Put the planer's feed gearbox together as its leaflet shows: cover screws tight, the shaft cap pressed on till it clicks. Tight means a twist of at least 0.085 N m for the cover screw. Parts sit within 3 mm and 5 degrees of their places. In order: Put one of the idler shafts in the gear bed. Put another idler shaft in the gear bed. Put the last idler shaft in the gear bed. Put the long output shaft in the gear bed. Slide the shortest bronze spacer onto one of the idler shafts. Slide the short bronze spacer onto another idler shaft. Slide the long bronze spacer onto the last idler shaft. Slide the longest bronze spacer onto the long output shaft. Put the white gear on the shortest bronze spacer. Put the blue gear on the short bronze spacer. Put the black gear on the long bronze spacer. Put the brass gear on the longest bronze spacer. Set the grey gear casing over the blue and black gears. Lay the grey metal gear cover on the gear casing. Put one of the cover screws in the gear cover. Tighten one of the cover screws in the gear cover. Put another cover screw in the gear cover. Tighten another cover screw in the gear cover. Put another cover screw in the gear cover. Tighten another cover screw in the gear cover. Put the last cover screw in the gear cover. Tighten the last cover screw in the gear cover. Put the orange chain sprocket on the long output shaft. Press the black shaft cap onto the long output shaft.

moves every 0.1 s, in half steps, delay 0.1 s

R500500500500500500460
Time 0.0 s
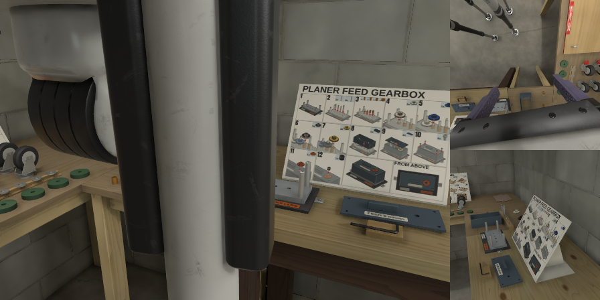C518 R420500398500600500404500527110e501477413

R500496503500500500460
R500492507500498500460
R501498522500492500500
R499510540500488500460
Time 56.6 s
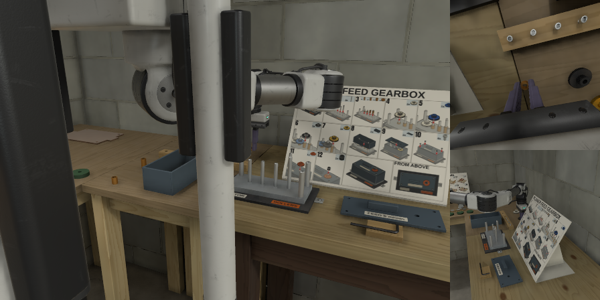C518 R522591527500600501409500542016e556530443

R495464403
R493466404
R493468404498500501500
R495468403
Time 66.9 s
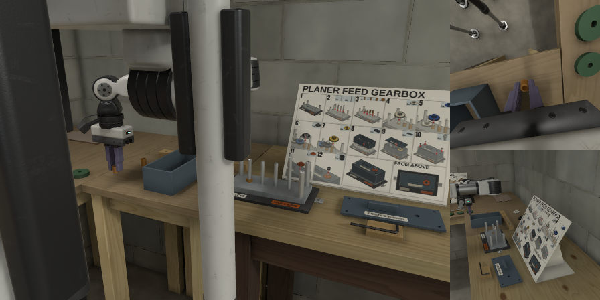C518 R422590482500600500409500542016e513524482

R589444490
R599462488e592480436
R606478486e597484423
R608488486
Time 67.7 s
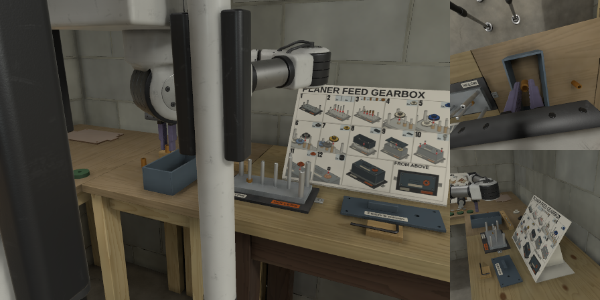C518 R464575477500600500409500542016e551519450

R609498488e556500376
R609498488502500499500e545508374
R608498486e533512378
R608498486e522508383
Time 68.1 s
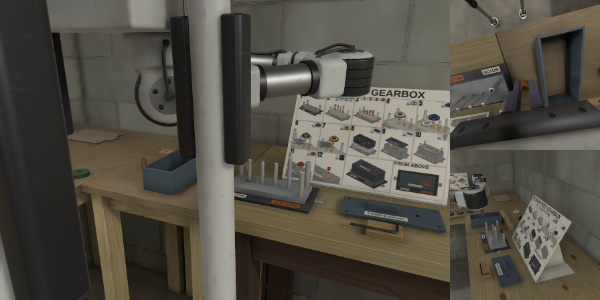C518 R488575474500600500409499542016e563521424

R608500486e512508390
R608498489e505504400
R601498489e500504414
R589498488e496502426
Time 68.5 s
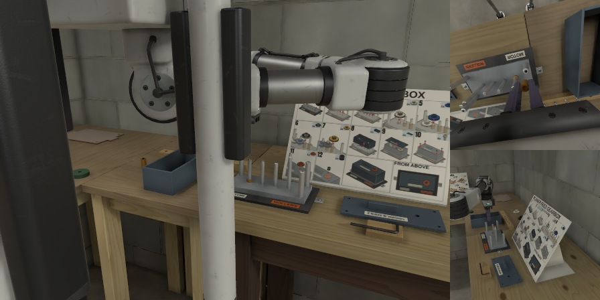C518 R512574471500600500409499542016e567522399

R563500492
R536498496
R519500499
R509500499
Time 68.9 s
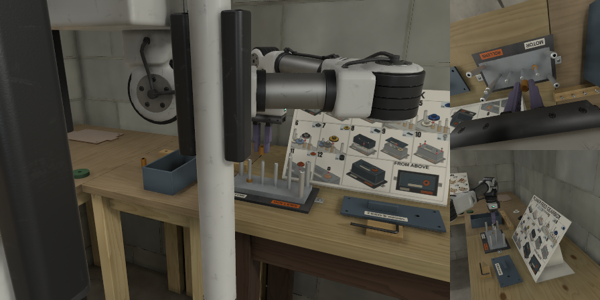C518 R526574469500600500409500542016e566523388

hold
hold
hold
R499506498
R498514497
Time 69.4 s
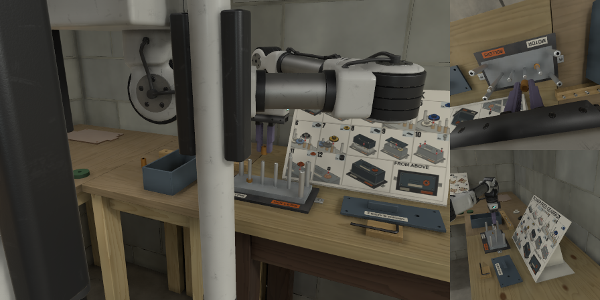C518 R527574469500600500409500542016e566523387

R497520495
R497522495
R498518497
R499514498
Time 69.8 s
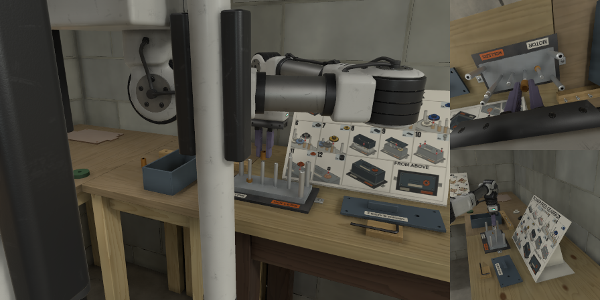C518 R527578468500600500409500542016e566525386

hold
hold
hold
R500508500
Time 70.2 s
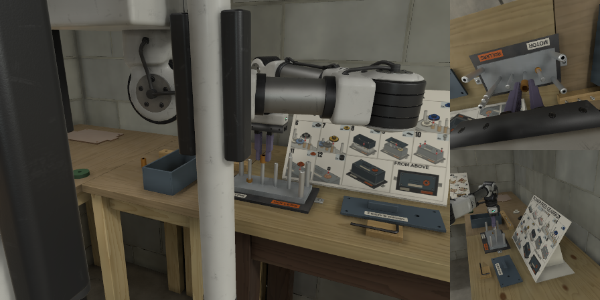C518 R527580468500600500409500542016e566526386

R500518500
R500530500
R500538500
R500540500e499516496
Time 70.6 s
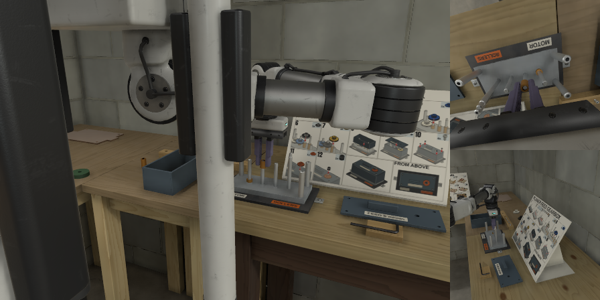C518 R527584468500600500409500542016e565528386

R500540500e499516496
R500536500e499516498
R500530500e499514498
R500522500e499512498
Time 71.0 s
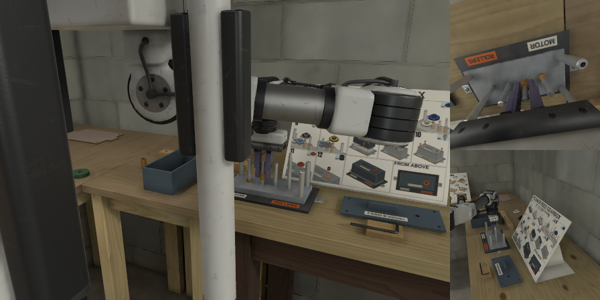C518 R527593468500600500409500542016e565532386

R500512500e500504497
R499506498
hold
R500500500
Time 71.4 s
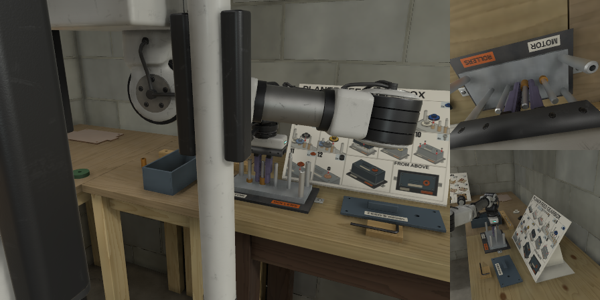C518 R527595468500600500409500542016e565533386

hold
R500500500500500500514
R500500500500500500508
hold
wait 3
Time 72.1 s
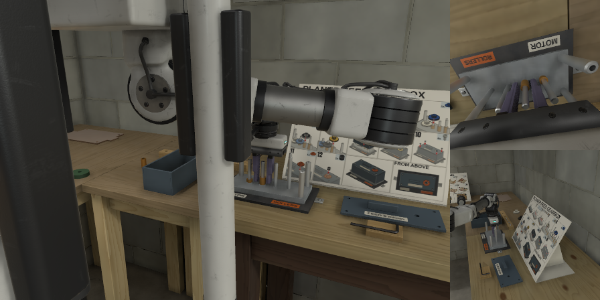C518 R527595468500600500409500542024e565533386

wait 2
R500486500
R500470500
R500446500
R500428500500500500509
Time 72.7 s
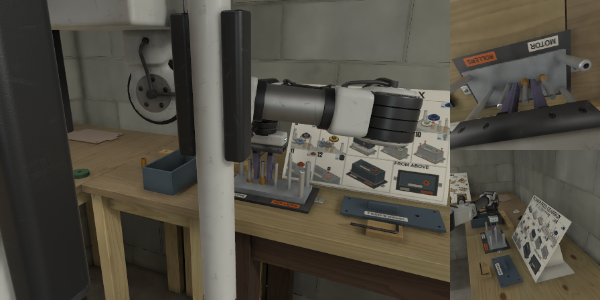C518 R527592468500600500409500542024e565532386

R492420503
R481426508e505458524
R461450521e506466550
R437474533
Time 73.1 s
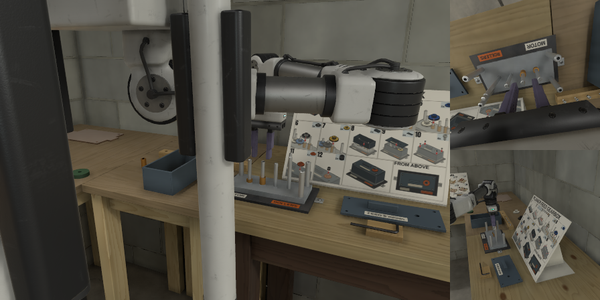C518 R525576469500600501409500542033e566524388

R415496543
R403506547e497494613
R400510549e489492619
R402510548e477496622
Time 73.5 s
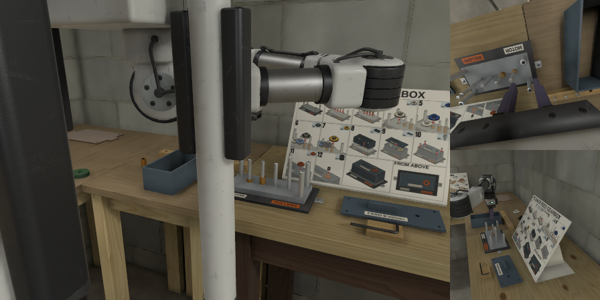C518 R508573477500600500409500542033e566521408

R402510548e467498622
R400510549e461496617
R400510549e449498615
R402510548e442500608
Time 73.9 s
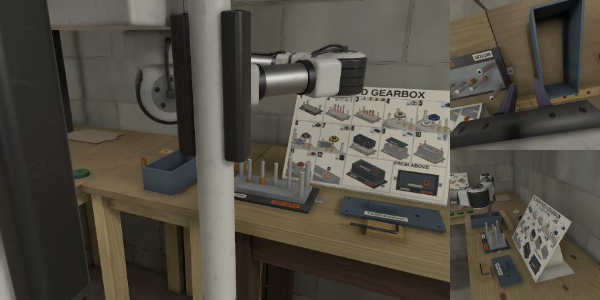C518 R486575488500600500409500542033e559520435

R402510548
R402510548
R400510549
R400512549e417502584
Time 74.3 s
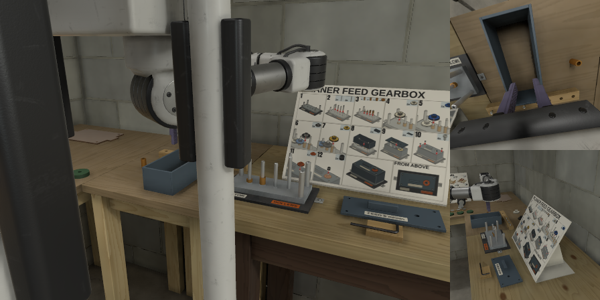C518 R465578499500600500409500542033e545521458

R401510551e416502575
R404514549e416506565
R419528541e424514552
R437538533e441516537
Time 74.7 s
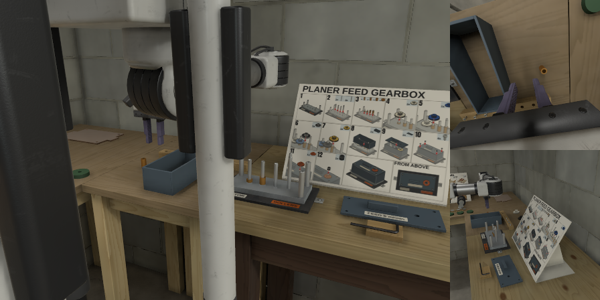C518 R443580509500600500409500542033e527522475

R464536518
R486528508
R498518504
hold
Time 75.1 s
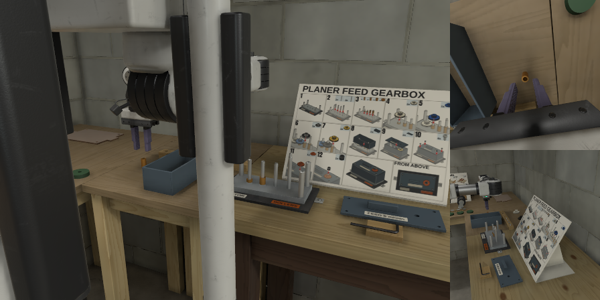C518 R434587514500600500409500542033e518525480

R500502500
hold
hold
hold
R500506500
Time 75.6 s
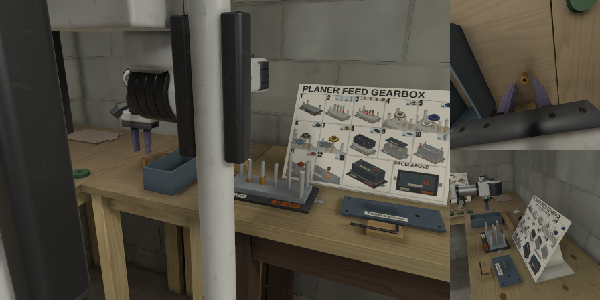C518 R434588514500600501409500542033e518526480

R502516499
R502530499
R500538500
R500534500
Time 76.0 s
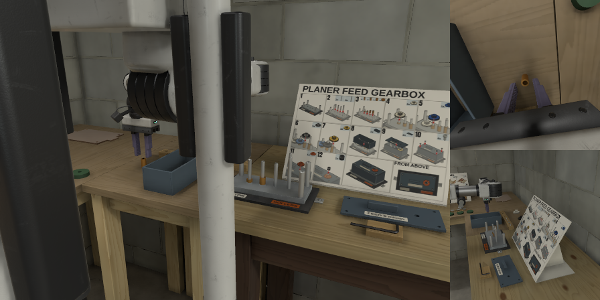C518 R434593514500600501409500542033e518528480

R500522500
hold
R500504500
R500500500500500500467
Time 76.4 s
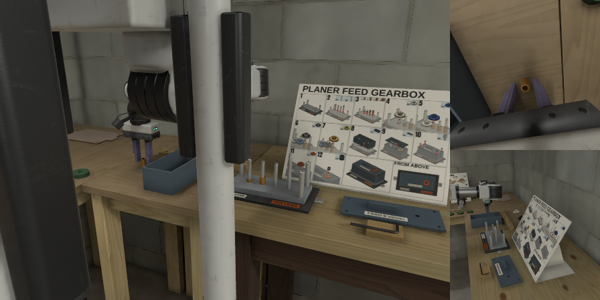C518 R434597514500600501409500542033e518531480

hold
hold
hold
hold
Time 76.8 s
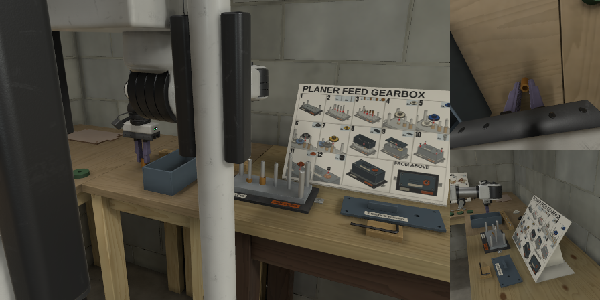C518 R434597514500600501409500542016e518531480

hold
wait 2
R500490500
R502474499e504480499
R509450496e508470497
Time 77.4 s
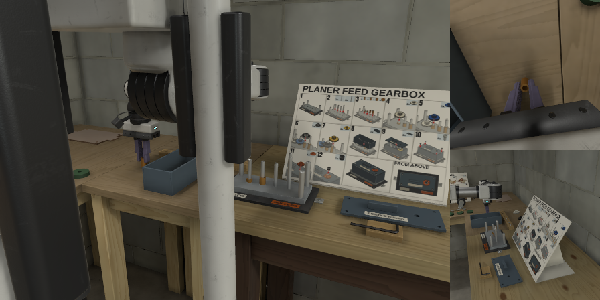C518 R434596514500600501409500542016e518531480

R520432490e520464490
R542428480e539464479
R562434470497500500500
R578448464
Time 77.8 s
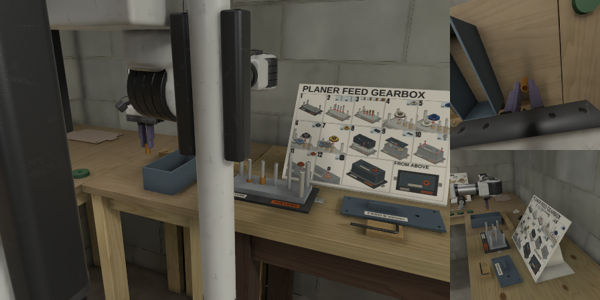C518 R441582511500600501409500542016e523524477

R589466459e576480441
R592480456e580482430
R593488455
R593492455
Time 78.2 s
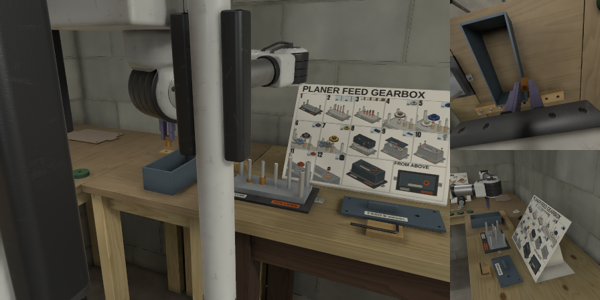C518 R460575502500600500409500542016e539519465

R593494455
R595496454e563502406
R593496455500500500500e557500400
R593494455e549498396
